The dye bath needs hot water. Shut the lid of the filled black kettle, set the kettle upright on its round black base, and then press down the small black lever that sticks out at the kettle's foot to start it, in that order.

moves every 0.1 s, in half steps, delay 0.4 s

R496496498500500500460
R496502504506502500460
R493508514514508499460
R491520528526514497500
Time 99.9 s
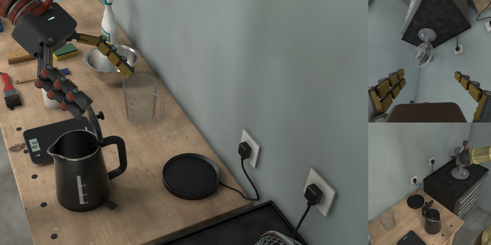C540 R476614403574552458542512590132e338531394

R490530542538520498500
R489538554548526498460
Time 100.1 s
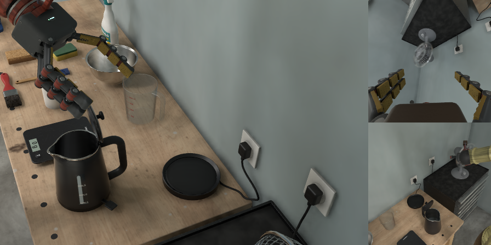C540 R476614404574552458542512590132e338531394

R487542561554532499460
R485544565556536499460
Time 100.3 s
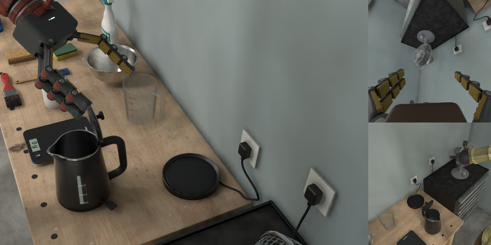C540 R475616405573554459545507589132e339531394

R483544569556536501460
R483542569556538501460
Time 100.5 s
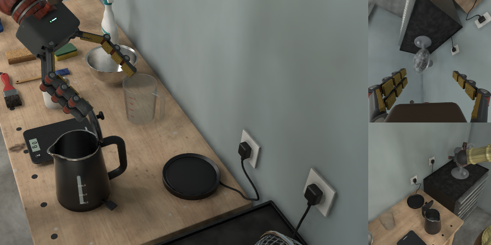C540 R475620410571559461552493585120e340531395

R481542571554540503464
R481542573554542503500
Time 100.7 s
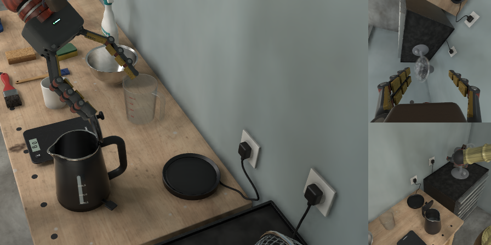C540 R474624417567566465562477575102e343532397

R483540573552542504500
R483540573552542504500
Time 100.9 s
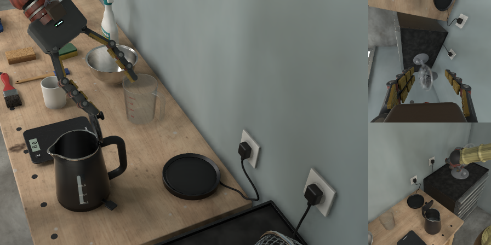C540 R473629424563572470571464561084e346532398

R481538573550544506500
R481536573550546508500
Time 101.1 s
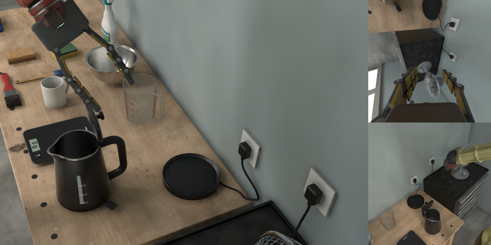C540 R471634431558577475579454542065e348533400

R480534575548548510500
R480534575548548510500
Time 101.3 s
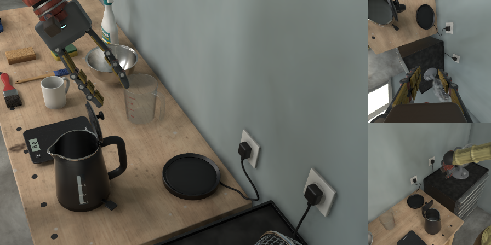C540 R470638439554582480584450521052e351534402

R478534575545548512500
R480532575545550512500
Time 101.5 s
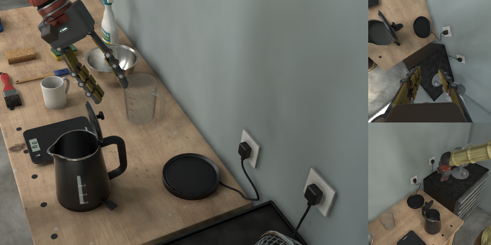C540 R468642446550586486586450498052e353535405

R480530575543550514500
R480528577541552516500
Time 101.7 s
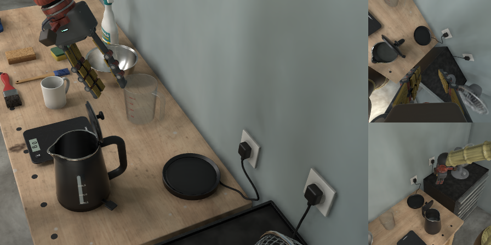C540 R466646454545589493586455475052e356536407

R478528575541552518500
R481526571537548516500
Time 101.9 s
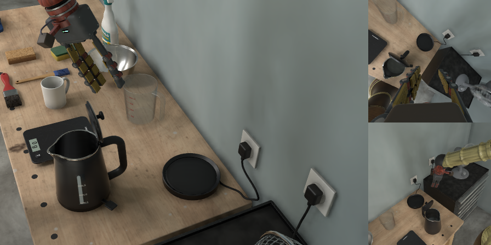C540 R465650462541591499581463455052e358537409

R483522561533542516500
R486514547525534513500
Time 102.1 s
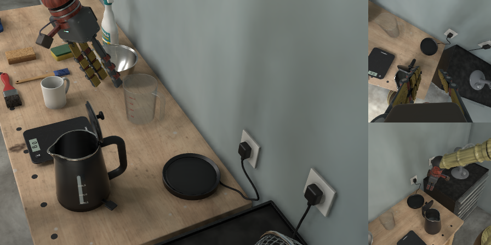C540 R463653470537593506573475436052e361538412

R491508532518524509500
R493504516510512504500
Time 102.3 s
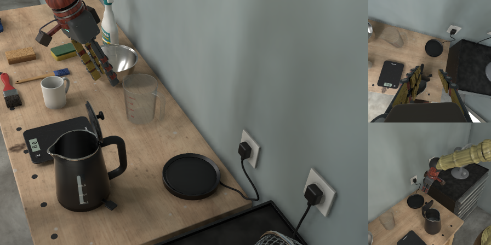C540 R462657478533594512560489421052e363539414

R494500504506504502500
hold
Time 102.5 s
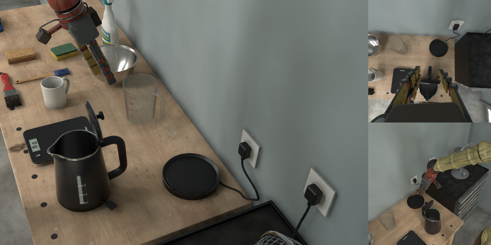C540 R460659484530594517548500412052e365541416

hold
hold
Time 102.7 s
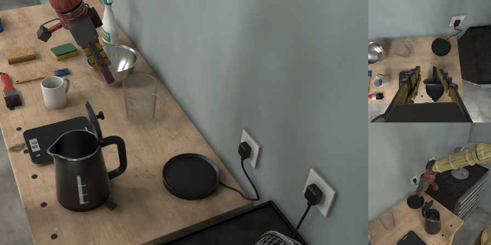C540 R460660487529594519542506409052e366542418

hold
hold
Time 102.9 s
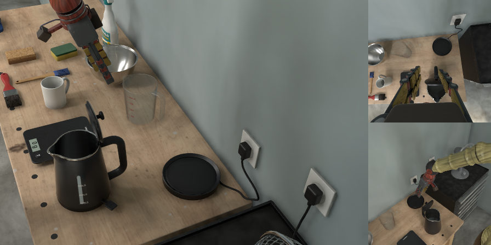C540 R460661487529594520541507409052e367542418

R496494498
R494492498
hold
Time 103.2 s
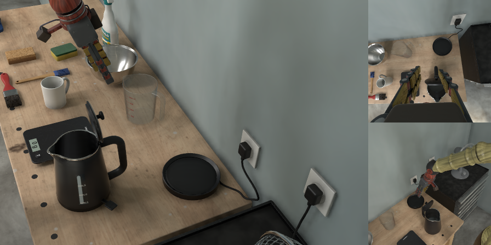C540 R460660487529594521541508409052e367542418

hold
hold
hold
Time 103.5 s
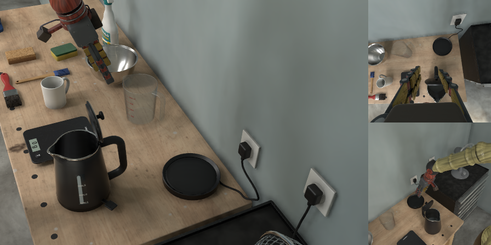C540 R460660487529594521541508409053e367542418

R501516488
R505538480
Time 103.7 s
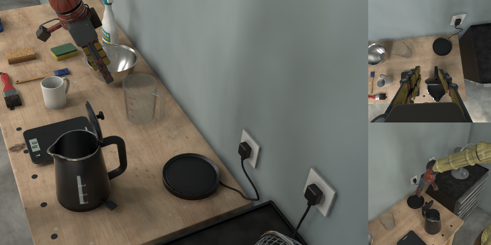C540 R459660487529594521541508409052e366541417

R507568472
R509582474500502500500
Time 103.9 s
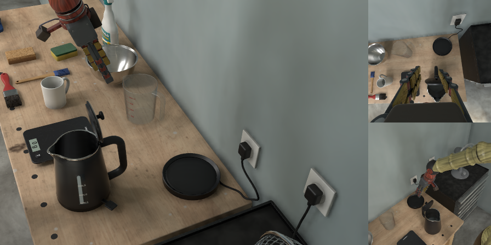C540 R459660487529594521541508409052e366542417

R501590478
R491576486
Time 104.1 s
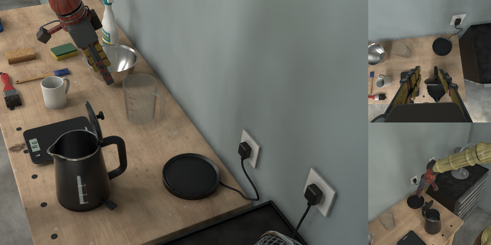C540 R460662486529594521541507409052e367542417

R471550485
R455522482
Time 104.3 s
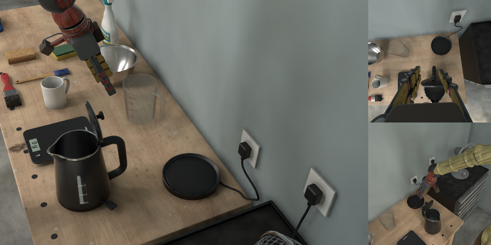C540 R461670484528594521541508409052e369543418

R451506480500500498500
R455506480
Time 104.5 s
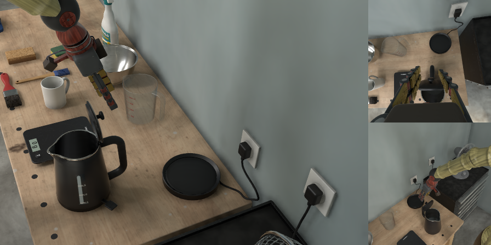C540 R461679482528594520540508409052e373547420

R465508484
R471508487
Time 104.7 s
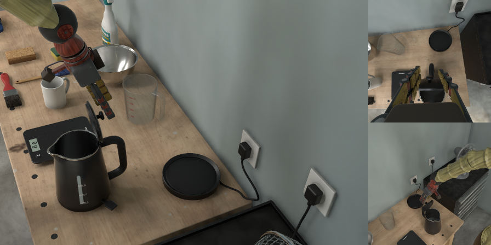C540 R459684481528594520540508409052e374548421

R482504493
hold
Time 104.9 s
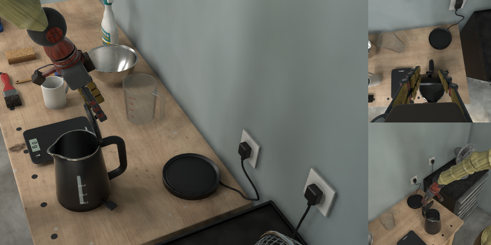C540 R453685479529593520540507409052e371547420

R496496498
hold
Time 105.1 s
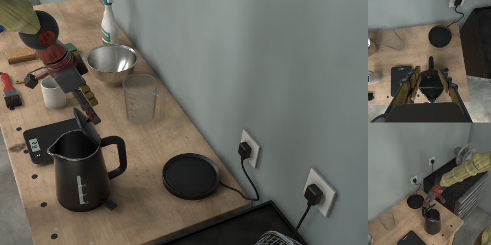C540 R450686477529594520540507409052e370547419

hold
hold
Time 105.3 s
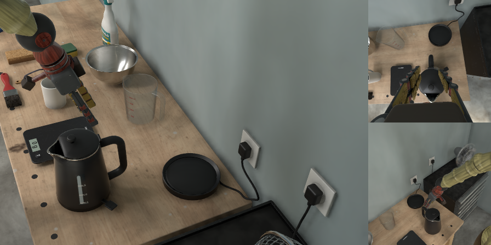C540 R449687477529594520540507409052e369546419

R514508507496500508500
R531522517489500516500
R549542526483500523500
R553558527481500529500
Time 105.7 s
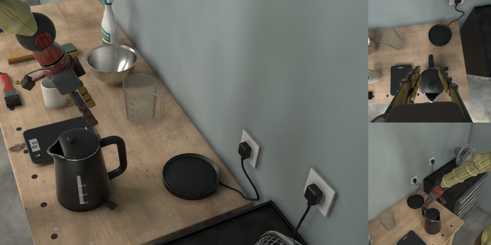C540 R449687477529594520540507409052e369546419

R541572520478500533500
R522582509481500531500
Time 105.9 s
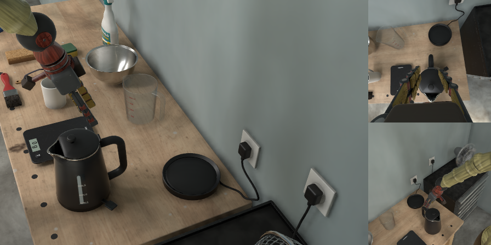C540 R450687477527594519540507409052e370547419

R504592500485500521500
R494596496491500514500
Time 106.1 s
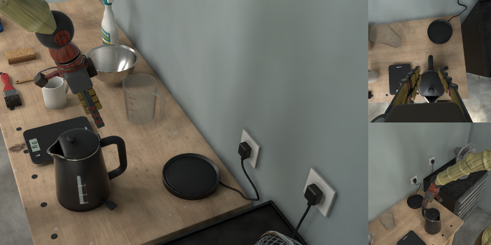C540 R454691479520597514540505408052e379552425

R490588496496500506500
R494574496
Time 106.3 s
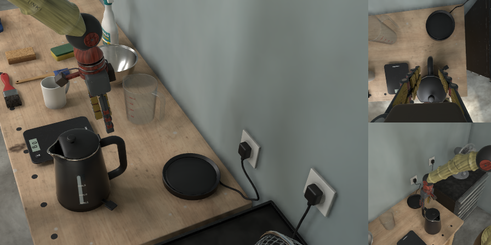C540 R460699482508600506539503408052e389560432

R496558498
R496542498
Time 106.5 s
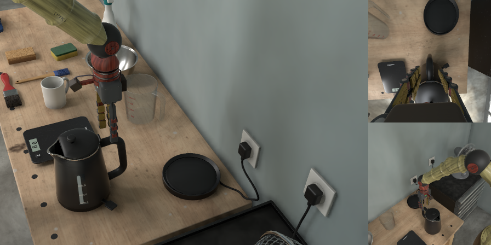C540 R461708482498600500539501408052e396568437

R496520498
R498504500
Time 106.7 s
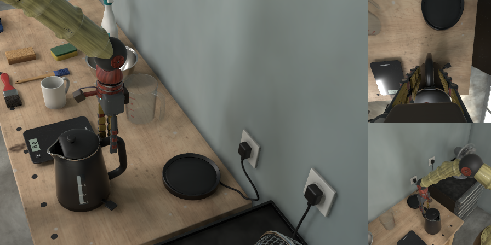C540 R460718482495600497539500408052e401575440

hold
hold
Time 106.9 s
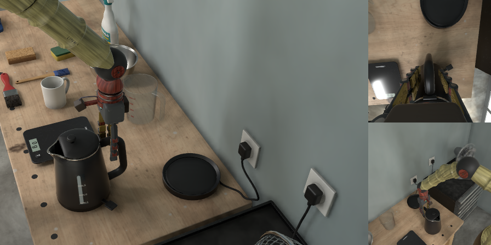C540 R460725482495600497539500408052e403579441

hold
R498496498500500500460
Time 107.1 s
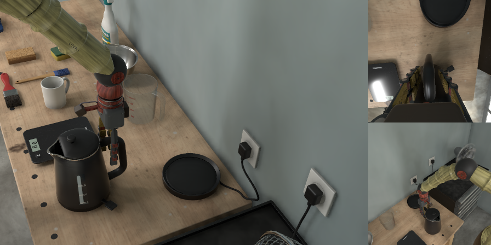C540 R460728482495600498539500408053e404581442

R498496498500500500460
R496496498500500500460
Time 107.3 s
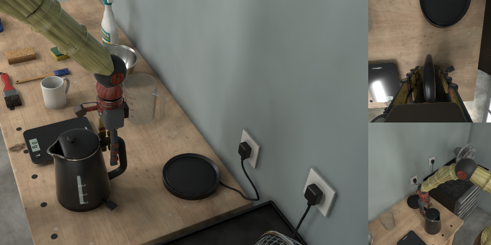C540 R460728482495600498539500408052e404581442

hold
R496496498500500500460
R498496498500500500460
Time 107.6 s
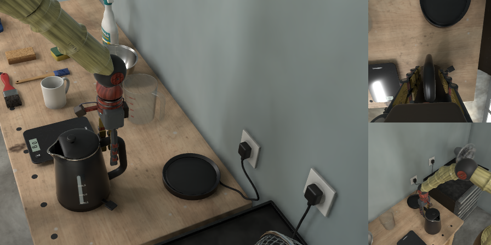C540 R460728482495600498539500408052e404581442

R498496498500500500463
hold
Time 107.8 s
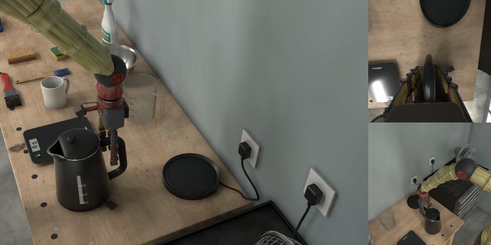C540 R460728482495600498539500408051e404581442

hold
hold
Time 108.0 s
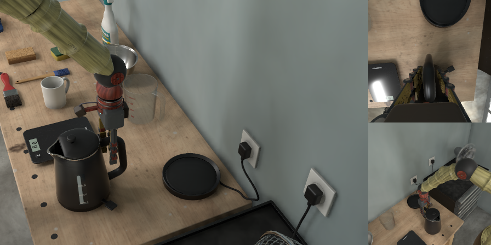C540 R460728482495600498539500408037e404581442

hold
hold
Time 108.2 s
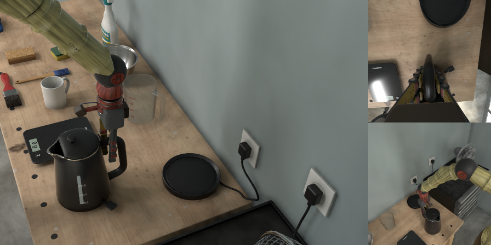C540 R460728482495600498539500408021e404581442

hold
hold
